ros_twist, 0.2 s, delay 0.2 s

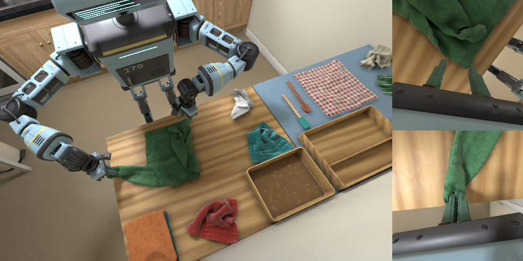R 508 -308 866, 9 26 -96, 98 14 12, 4. L 387 105 902, -1 -14 -99, -95 -31 5, 45. Base. Camera 888 6 1704, -45 13 -88, 37 93 -5

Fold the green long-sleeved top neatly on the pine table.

right_twist: {linear: {x: 0.000, y: 0.000, z: 0.000}, angular: {x: 0.00, y: 0.00, z: 0.00}}
right_gripper: {position: 0.006}
left_twist: {linear: {x: 0.000, y: 0.049, z: -0.009}, angular: {x: -0.02, y: 0.11, z: 0.66}}
left_gripper: {position: 0.045}
cmd_vel: {linear: {x: 0.000, y: 0.000}, angular: {z: 0.00}}
